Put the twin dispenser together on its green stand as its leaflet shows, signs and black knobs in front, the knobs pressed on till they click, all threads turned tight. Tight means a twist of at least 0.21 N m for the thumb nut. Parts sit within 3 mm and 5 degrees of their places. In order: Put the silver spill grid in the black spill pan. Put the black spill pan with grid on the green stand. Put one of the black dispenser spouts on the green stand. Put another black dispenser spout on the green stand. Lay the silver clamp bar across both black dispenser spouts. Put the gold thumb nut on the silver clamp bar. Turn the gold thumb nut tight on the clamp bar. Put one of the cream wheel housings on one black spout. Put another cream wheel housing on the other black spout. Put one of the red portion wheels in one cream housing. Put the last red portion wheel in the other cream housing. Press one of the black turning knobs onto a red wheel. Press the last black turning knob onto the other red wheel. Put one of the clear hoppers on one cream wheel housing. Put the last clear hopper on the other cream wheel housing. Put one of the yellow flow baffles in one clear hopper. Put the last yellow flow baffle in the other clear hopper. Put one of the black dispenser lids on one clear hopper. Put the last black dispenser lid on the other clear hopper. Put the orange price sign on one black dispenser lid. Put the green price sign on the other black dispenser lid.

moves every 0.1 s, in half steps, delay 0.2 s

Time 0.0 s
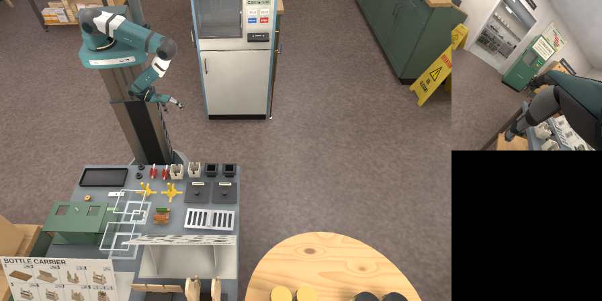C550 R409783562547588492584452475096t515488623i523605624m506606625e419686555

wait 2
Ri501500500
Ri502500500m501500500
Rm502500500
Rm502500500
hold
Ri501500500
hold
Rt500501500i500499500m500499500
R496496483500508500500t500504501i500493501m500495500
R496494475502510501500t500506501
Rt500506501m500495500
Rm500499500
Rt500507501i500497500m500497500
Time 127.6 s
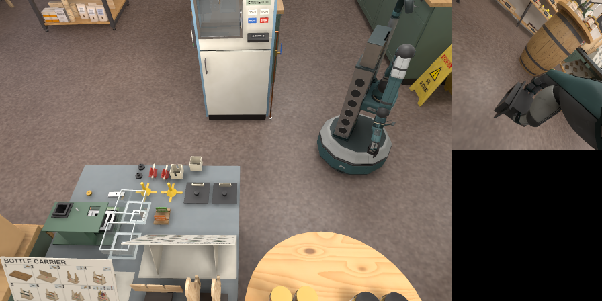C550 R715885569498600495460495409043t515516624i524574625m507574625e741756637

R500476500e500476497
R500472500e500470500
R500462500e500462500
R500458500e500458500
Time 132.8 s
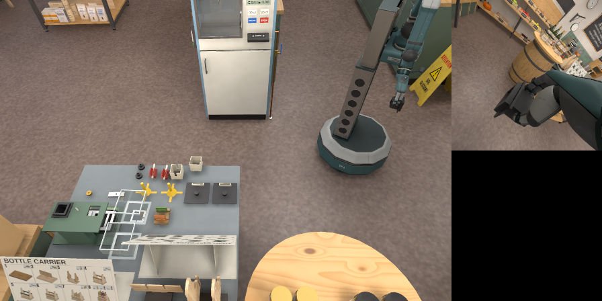C550 R715786569498600495460495409043t515517624i524575625m506575626e741656636

B490500523
B486500531
B482499539
B479499546
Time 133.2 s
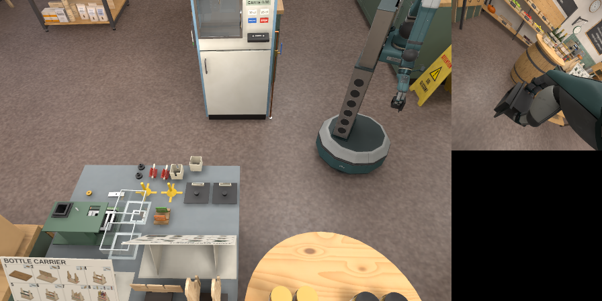C550 R717786570498600495464495407043t515517624i524575625m506575626e740656638

R500500500 B476499552
B473499558
B470498565
R500498500 B468498571
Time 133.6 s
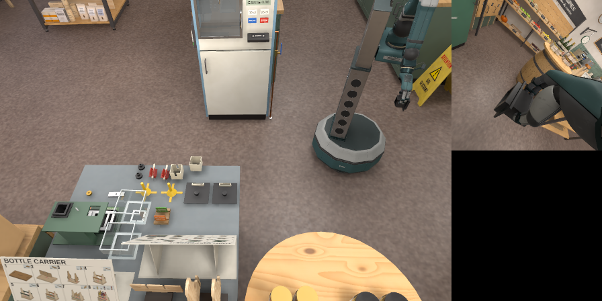C550 R723786571499600495475495403043t515517624i524575625m506575626e737656642

B466498575
B464497578
B462497582
B461497584
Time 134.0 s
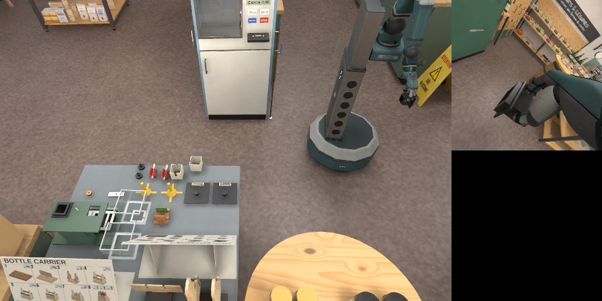C550 R733786576500600495497495400043t515517624i524575625m506575626e731656647

B460497585
B460497587
B460496588
R502500501 B460496588
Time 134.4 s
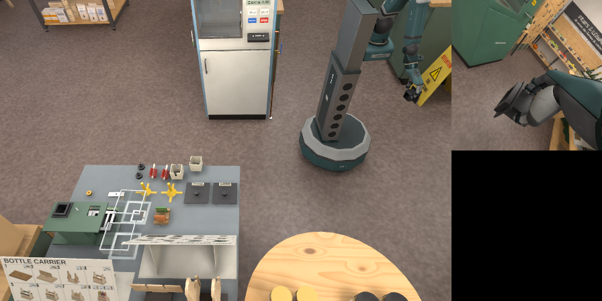C550 R742786584501600495522495403043t515517624i524575625m506575626e723656653

B460497585
B461497582
B462497582
B464497579
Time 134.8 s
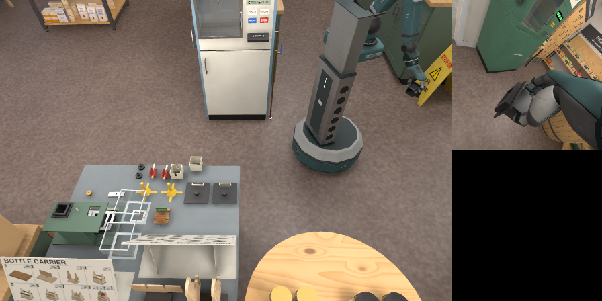C550 R748786594503600495545495411043t515517624i524575625m506575626e714656656

B466497574
B468497569
B470498563
B473498556
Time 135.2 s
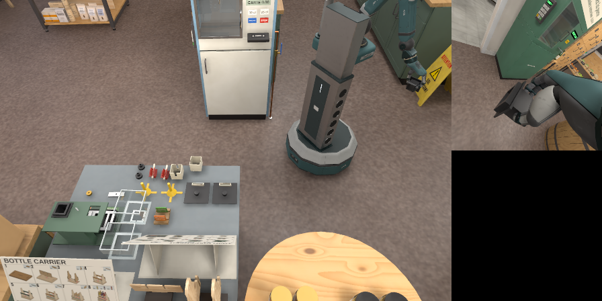C550 R753786605504600496564495424043t515517624i524575625m506575626e704656657

R501498498 B476498551
B479498546
R500500500 B483499538
R500500500 B486499530
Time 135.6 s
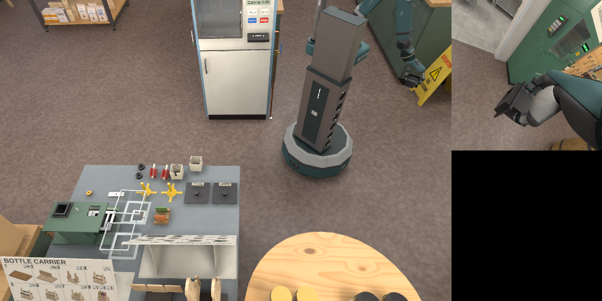C550 R754785612504600497576495435043t515517624i524575625m506575626e697656656

B490499523
B493499516
R500500500 B497499508
R500500500 B497499502
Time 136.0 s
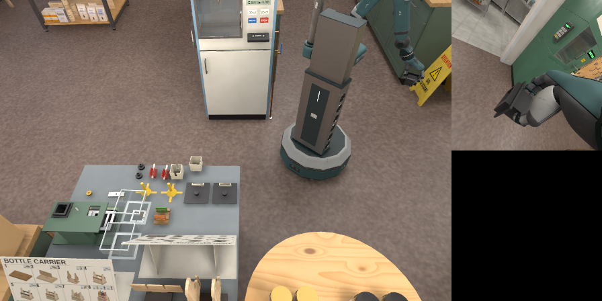C550 R754785616504600497581495441043t515517624i524575625m506575626e693656655

B493499496
B485499489
B478499480
B472500471
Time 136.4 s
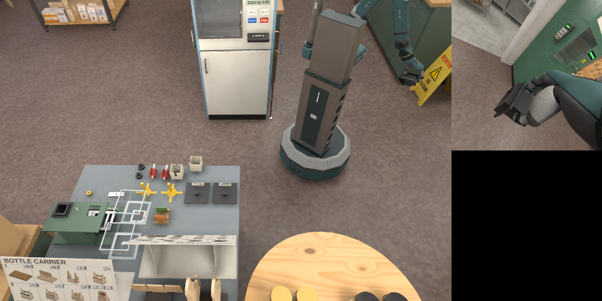C550 R752786615504600497581495442043t515517624i524575625m506575626e692656654

Rt500516497m501493498 B466501464
B459501459
B453502455
R497498497 B447502450
